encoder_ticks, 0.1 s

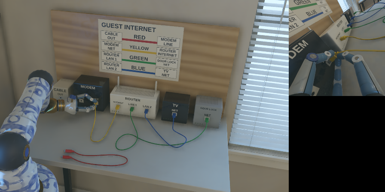R joints -7 71 18 74 -108 90 -63, 698 -57 61, 45 -89 -10, -41 -11 -90, 6, tips 0 -16 146, 5 6 144, -6 7 143. Torso joints 503. Base. Camera -616 -497 848, 87 12 -47, 16 -99 4
1970,2861,2249,2888,820,3075,1330,6,0,-16,146,5,6,144,-6,7,143,503,0,0,2048

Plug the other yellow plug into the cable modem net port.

1970,2862,2249,2885,819,3075,1330,17,0,10,130,-19,-11,122,17,-10,123,504,0,0,2048
